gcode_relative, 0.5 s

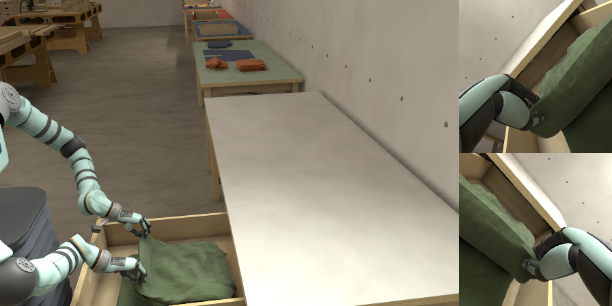R 435 -99 776, 28 0 -96, 96 0 28, 0, tips 20 36 103, 18 51 106, 6 47 105. L 431 111 775, 28 0 -96, -96 0 -28, 2, tips 8 -34 103, 18 -48 106, 0 -50 106. Base. Camera 620 -943 1594, 10 89 -44, 99 -12 -2

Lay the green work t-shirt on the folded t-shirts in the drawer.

T1 G91 G1 X-20.9 Y0.1 Z-16.8 A0.0 B1.8 C0.1 S0.0
T2 G91 G1 X-19.8 Y0.0 Z-17.4 A0.3 B1.3 C0.0 S0.0
